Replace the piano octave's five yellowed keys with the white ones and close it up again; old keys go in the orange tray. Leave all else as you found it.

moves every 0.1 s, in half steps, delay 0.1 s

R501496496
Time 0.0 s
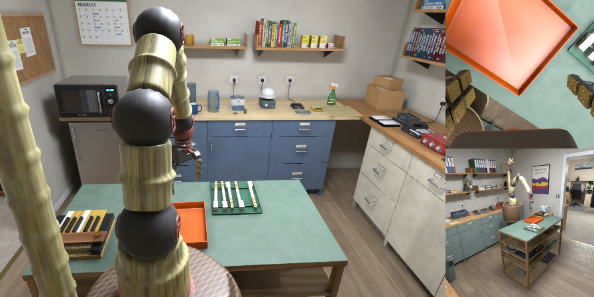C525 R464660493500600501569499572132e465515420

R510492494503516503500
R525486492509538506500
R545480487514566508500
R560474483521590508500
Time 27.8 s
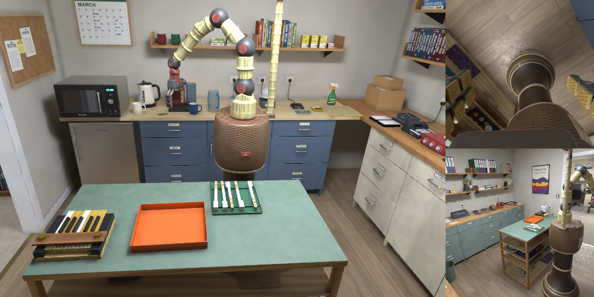C525 R413648728500600500548500588132e486510700

B504441500
B504440500
B504440499
B504439499
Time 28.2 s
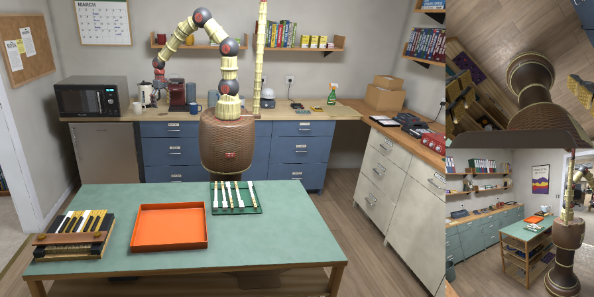C525 R389648723500600500548500588132e462510696

B504439500
B504439500
B504439500
B504439500
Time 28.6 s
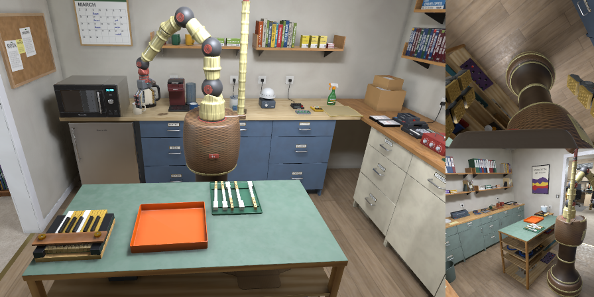C525 R364648719500600500548500588132e438510691

B504439500
B503440499
B503441499
B504442500
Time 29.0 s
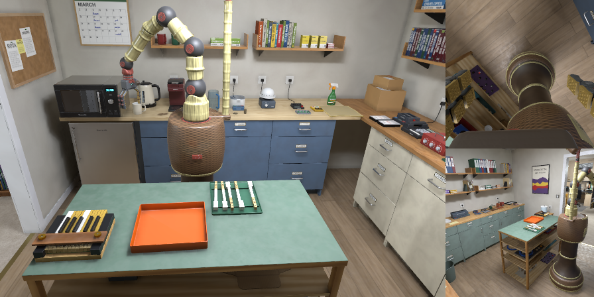C525 R340648715500600500548500588132e414510687

B504443500
B504444500
B504445500
B504447500
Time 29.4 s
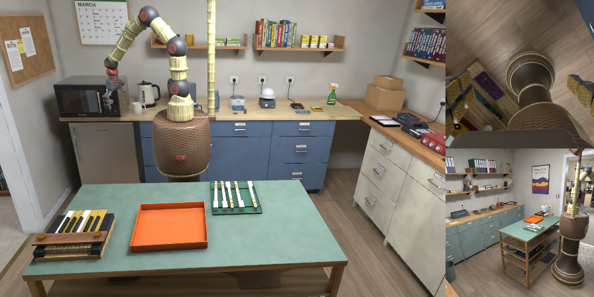C525 R318648711500600500548500588132e391510683

B503449499
B503451499
B503453500
B503455500
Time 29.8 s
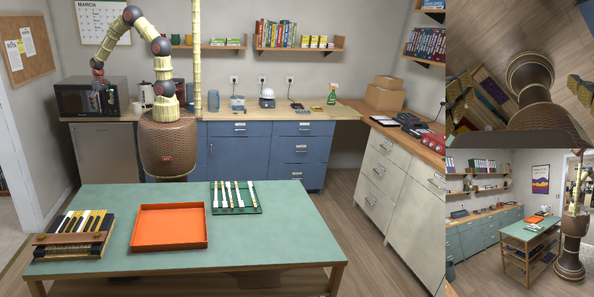C525 R297648707500600500548500588132e371510679

B502457500
B502459500
B503462500
B503465499
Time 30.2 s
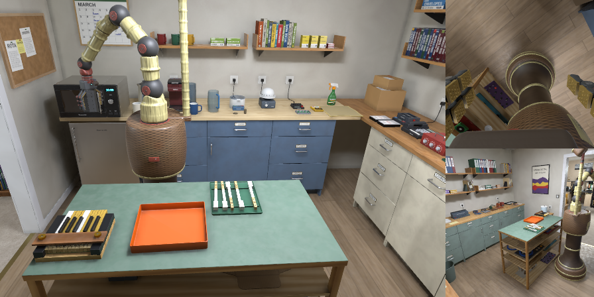C525 R281648704500600500548500588132e354510676

B502468499
B502471500
B502474500
B501477500
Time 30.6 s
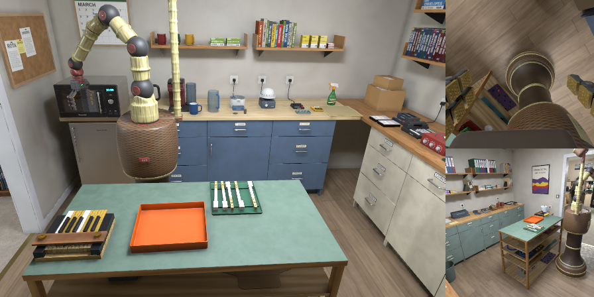C525 R269648702500600500548500588132e342510674

B501480500
B501483500
B501486500
B501489500
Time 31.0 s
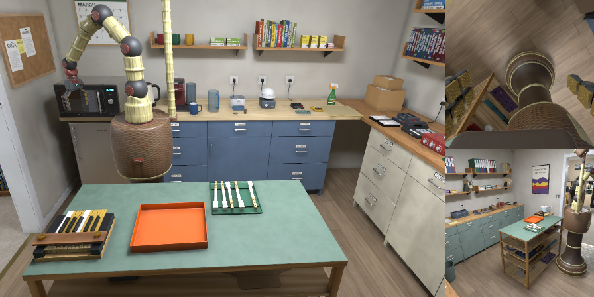C525 R262648701500600500548500588132e335510673

B501493500
B500496500
hold
hold
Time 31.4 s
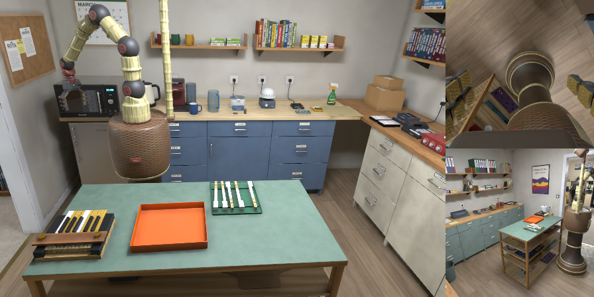C525 R260648701500600500548500588132e333510673

hold
hold
hold
R509500473500502500460
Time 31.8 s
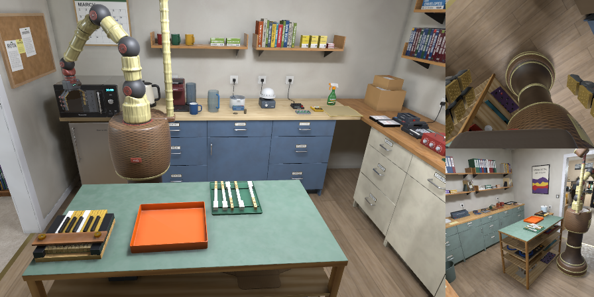C525 R260648701500600500548500588132e333510673

R519502445500506500460
R531506409500510500460
R537508384502514501500
R544514367500516500460
